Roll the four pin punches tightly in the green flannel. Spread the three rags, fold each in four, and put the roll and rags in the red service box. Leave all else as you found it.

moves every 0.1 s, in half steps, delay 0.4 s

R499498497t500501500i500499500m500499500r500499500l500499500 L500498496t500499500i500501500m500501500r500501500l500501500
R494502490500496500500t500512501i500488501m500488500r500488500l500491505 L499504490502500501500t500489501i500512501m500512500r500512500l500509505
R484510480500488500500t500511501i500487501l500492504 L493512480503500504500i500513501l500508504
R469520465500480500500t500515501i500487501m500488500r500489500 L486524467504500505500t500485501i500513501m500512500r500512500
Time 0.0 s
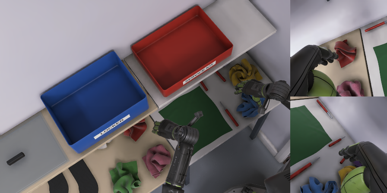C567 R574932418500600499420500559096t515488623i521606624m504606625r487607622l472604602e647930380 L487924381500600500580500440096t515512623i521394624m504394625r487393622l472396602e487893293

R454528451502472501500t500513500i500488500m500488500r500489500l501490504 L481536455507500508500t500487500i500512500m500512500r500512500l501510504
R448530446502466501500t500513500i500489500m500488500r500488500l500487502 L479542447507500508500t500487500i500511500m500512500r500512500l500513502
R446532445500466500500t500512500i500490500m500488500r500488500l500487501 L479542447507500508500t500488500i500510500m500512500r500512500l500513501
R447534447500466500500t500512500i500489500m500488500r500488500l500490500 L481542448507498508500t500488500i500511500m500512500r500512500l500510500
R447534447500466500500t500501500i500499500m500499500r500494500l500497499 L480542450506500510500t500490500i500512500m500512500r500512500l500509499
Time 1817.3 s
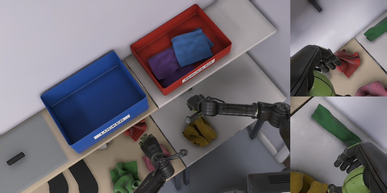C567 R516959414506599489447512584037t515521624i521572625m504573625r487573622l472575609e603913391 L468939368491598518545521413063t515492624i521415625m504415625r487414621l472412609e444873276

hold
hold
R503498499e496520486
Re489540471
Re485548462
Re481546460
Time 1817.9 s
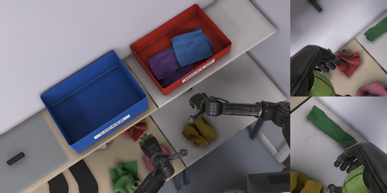C567 R518957415505600492447509584037t515521624i521572625m504573625r487573622l472575609e606912392 L468939368491598518545521413063t515492624i521415625m504415625r487414621l472412609e444873276

Re480544459
Re477542455
R503498499e474538453
Re475530459
R503500499
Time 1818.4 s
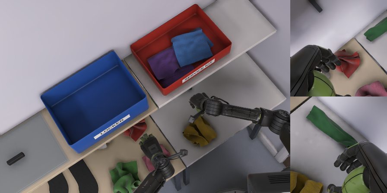C567 R518957415505600492447509584037t515521624i521572625m504573625r487573622l472575609e604922384 L468939368491598518545521413063t515492624i521415625m504415625r487414621l472412609e444873276

hold
hold
hold
Le499508497
Le501528494
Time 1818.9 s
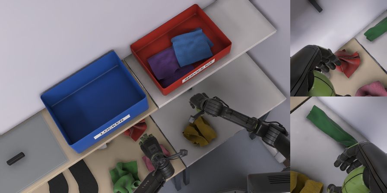C567 R518957415505600492447509584037t515521624i521572625m504573625r487573622l472575609e598930374 L468939368491598518545521413063t515492624i521415625m504415625r487414621l472412609e444873276

Le502546488
Le503548486
Le505548487
L501498498e508552486
Le510552487
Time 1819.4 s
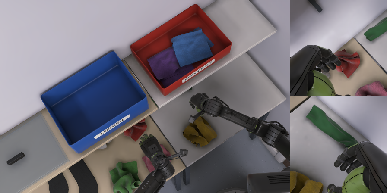C567 R518957416505600492447509584037t515521624i521572625m504573625r487573622l472575609e598931374 L468939369491598518545521413063t515492624i521415625m504415625r487414621l472412609e444875275

Le512550491
L504498497500500500500e514550492
Le516550493
Le519550495
Le521552496
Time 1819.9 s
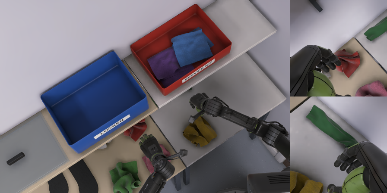C567 R518957416505600492447509584037t515521624i521572625m504573625r487573622l472575609e598930374 L468939368491598518545521413063t515492624i521415625m504415625r487414621l472412609e446889271

Le524552498
L501500498e519538499
Le509516500
hold
hold
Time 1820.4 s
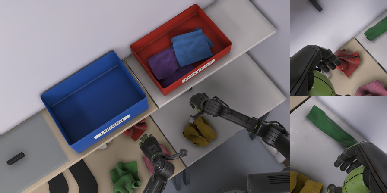C567 R518958416505600492447509584037t515521624i521572625m504573625r487573622l472575609e598930374 L468939368491598518545521413063t515492624i521415625m504415625r487414621l472412609e450902268

R509496491501496503500t500502500r500499500l500499500 L516502500498502499500t500489500i500510500m500510500r500510500l500510500
R518496485503492504500t500508499i499497500m500498500 L530508500497506498500t500487500i500512500m500512500r500512500l500513500
R527498476503488504500t500503500i500498500m500499500 L543516501495512497500t500493500i500507500m500508500r500508500l500507500
R534498471503486504500t501509498i500495499m500497499 L552522502495514497500t501492499i500503499m500501499r500505500l500504500
R536498468503484506500t500496501i500501500m500499500 L556524502496516495500t500498500i500503500m500503500r500503500
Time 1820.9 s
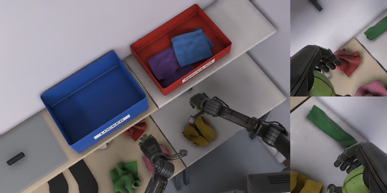C567 R518957415504600492446509584037t515521624i521572625m504573625r487573622l472575609e598930374 L468939368491598518545521413063t515492624i521415625m504415626r487414621l472412609e453908268

R536498468503482506500m500500501 L556522502494516494500t500497500i500503500m500503500
R536500468503484506500m500501501 L556524502493516496500t500493499i500505500m500504500
R535500467502484505500 L556524502493516496500t500501500i500500501m500501500
R532502467503484504500 L555526501496516495500t500501500i500499500
R529504468503484504500 L555526501496516495500t500503501i500499500
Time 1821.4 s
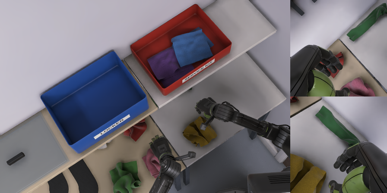C567 R526957408500600496436504577029t515526624i521569625m504571625r487572622l472574609e609934372 L481945369496599515534515407039t515479624i521426625m504425625r487426621l472424609e455911271

R529508468500484504500 L554526503496516495500e512510520
R528510470498484503500 L553528504495516497500
R528512470498484503500 L553528504495518497500
R527510469500484504500 L551528503494518494500
R521508475501488503500 L540522502496514495500
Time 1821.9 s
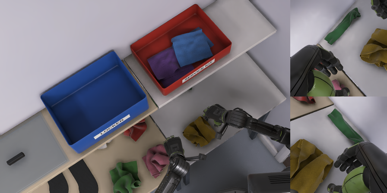C567 R535958400496600498425499566034t515522625i521571625m504571626r487572622l472574609e623936368 L496952369502600509520509402036t515479624i521428625m504428625r487427621l472424609e458916276

R514506483499492502500 L530514500498508499500
R508502491499494502500 L516506500500504500500
hold
hold
L499498497
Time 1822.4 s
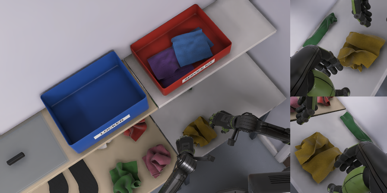C567 R541961393493600497417496556034t515522625i521571625m504571626r487572622l472574609e635936364 L508959370506600504506504400036t515479624i521428625m504428625r487427621l472424609e462919281

hold
hold
hold
R499498497 L499498497
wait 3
R502496501500502500500t500504499i500499500m500498499r500496500l500496500 L504500500500508500500t500509500i500491500m500491500r500491500l500493500
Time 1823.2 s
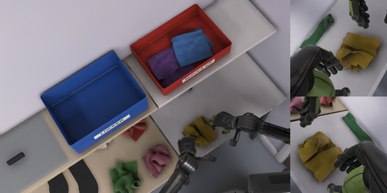C567 R542961392493600496416496554034t515522625i521571625m504571626r487572622l472574609e637935364 L510960370506600504505503400036t515479624i521428625m504428625r487427621l472424609e463920282

R505496503500504500500t501514497i500494499m500496499 L510500503502514501500
R508496507500506500500t500505499i500498500m500498499 L513500505503522502500l500493500
R509496509500506500500t501513497i500494499m500496499 L518500508506528501500
R509496509500506500500t500499500i500499500m500499500 L518502508506530501500
R509498508501506498500t501508498i500495499m500497500 L518502508506532501500
R511496509501508498500t499491502i500502501m500501501 L519500511506532501500
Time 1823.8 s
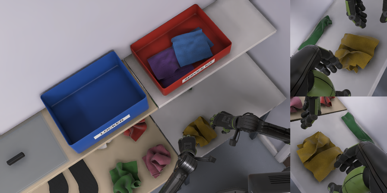C567 R542961392493600496416496555032t515524624i521571625m504571625r487570622l472572609e637935364 L511961371506600504501504400044t515483625i521423625m504423625r487423621l472421610e463919282

R510496510500508500500 L520502509506530501500
R509496509500506500500 L518502508506530501500
R509496508500506500500 L517504507505532503500e493478521
R509496508500506500500 L516504509506532501500
R509496508500506500500 L516508509505530498500
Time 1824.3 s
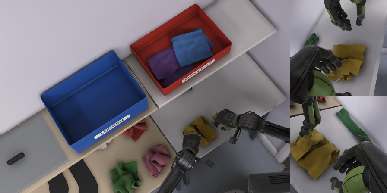C567 R544961395493600497420497559016t516535622i521564624m504566625r488568622l472570609e638935364 L515961373506600507474508404054t515488624i521419625m504419625r487418621l472416609e461916285

R509496508500506500500 L517510507504530497500
R508496507502506501500 L515512506502532497500
R508496507502506501500 L512512507504532497500
R508494507500506500500 L512510507504530497500
R506494506 L510508506502526497500
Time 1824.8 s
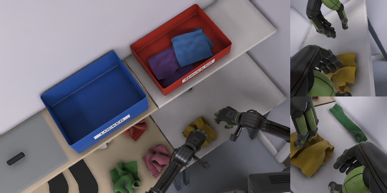C567 R546960398493600497423497564027t515526624i521567625m504568625r488568622l472570609e639935364 L520963376507599510446513416054t515488624i521419625m504419625r487418621l472416609e460912290

R503496504500502500500 L509504505502518497500
R502498501 L506502501503510499500
L502500497
L500498496500500500500
hold
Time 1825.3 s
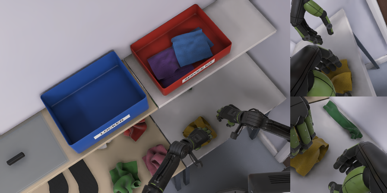C567 R549960400493600497427496569027t515526624i521567625m504568625r488568622l472570609e640935363 L524967379513599510424517437054t515488624i521419625m504419625r487418621l472416609e462910296

hold
L501502498
L501506498
L501508498
L501508498
L501508498
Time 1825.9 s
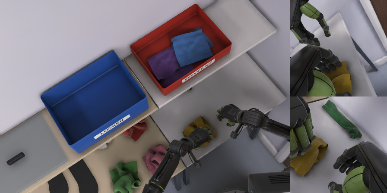C567 R549960401493600497428497569027t515526624i521567625m504568625r488568622l472570609e640935364 L525967379514598510422517440054t515488624i521419625m504419625r487418621l472416609e462910297

L498508499
L499510497
L501510498
L501510498
L499508497
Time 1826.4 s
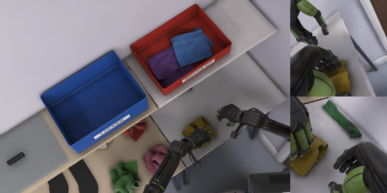C567 R549960401493600497428497569027t515526624i521567625m504568625r488568622l472570609e640935364 L525970380514598510422517440054t515488624i521419625m504419625r487418621l472416609e463912297

L499508497
L501508498
L501506498502498501500
hold
L499500497500500500500
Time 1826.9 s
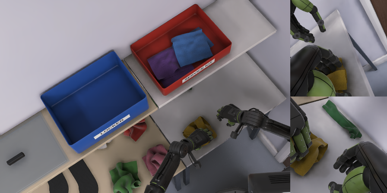C567 R549960401493600497428497569027t515526624i521567625m504568625r488568622l472570609e640935364 L525973380514598510422517440054t515488624i521419625m504419625r487418621l472416609e464913297

hold
hold
hold
L501488498e494490506
L499478497
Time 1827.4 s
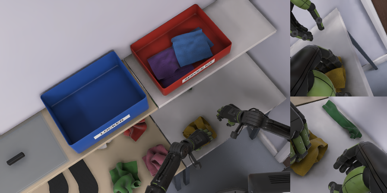C567 R549960401493600497428497569027t515526624i521567625m504568625r488568622l472570609e640935364 L525975380514598511422517440054t515488624i521419625m504419625r487418621l472416609e465914297

L498466499
L498460499
L499464497
L499474497
L499486497
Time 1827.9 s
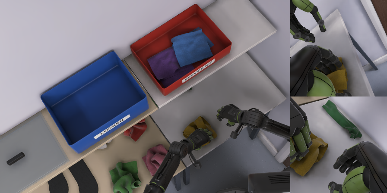C567 R549960401493600497428497569027t515526624i521567625m504568625r488568622l472570609e640935364 L525972380514598510422517440054t515488624i521419625m504419625r487418621l472416609e464912297

hold
hold
L501498498
Ri500501500r500501500l500501500 L499496497t500494500i500505500m500505500r500505500l500505500
R497500494501502498500 L493494492l500510500
